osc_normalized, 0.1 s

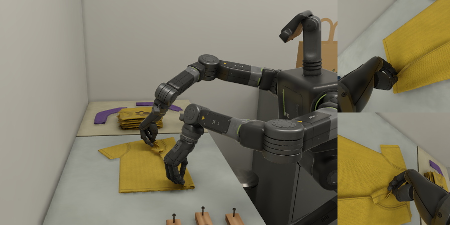R 626 -133 36, -25 0 -97, 90 -38 -23, 0, tips 13 52 119, 26 48 123, 4 61 126, -12 51 122, -28 53 109. L 554 154 29, -25 1 -97, -95 -22 24, 0, tips 16 -45 122, 21 -59 126, 4 -54 125, -12 -50 122, -28 -52 109. Base. Camera 716 1143 587, -11 -94 -31, -99 12 1

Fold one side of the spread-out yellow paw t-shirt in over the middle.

[-0.002, 0.002, -0.003, 0.000, 0.000, 0.000, 1.00, 0.000, 0.000, 0.000, 0.000, 0.000, 0.000, 0.000, 0.000, 0.000, 0.000, 0.000, 0.000, 0.000, 0.000, 0.000, 0.000, 0.000, 0.000, 0.000, 0.000, 0.000, 1.00, 0.000, 0.000, 0.000, 0.000, 0.000, 0.000, 0.000, 0.000, 0.000, 0.000, 0.000, 0.000, 0.000, 0.000, 0.000, 0.000, 0.000, 0.000]
